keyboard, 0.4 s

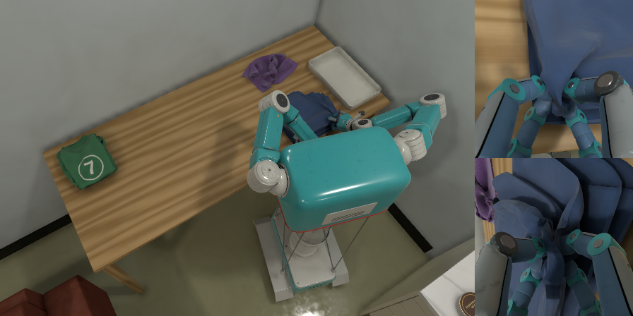R 451 1502 1014, -42 61 67, -26 63 -73, 7, tips 0 -9 119, 10 0 119, 0 11 117, -12 0 119. L 282 1501 913, -29 61 74, 36 -65 67, 5, tips 0 12 118, 5 0 118, 0 -6 119, -11 0 119. Base. Camera 2351, 0 88 47, 100 0 0

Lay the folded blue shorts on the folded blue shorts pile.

R> d2 f7 s2 k4 l3 x7 L> f7 s3 k4 e1 l3 x5
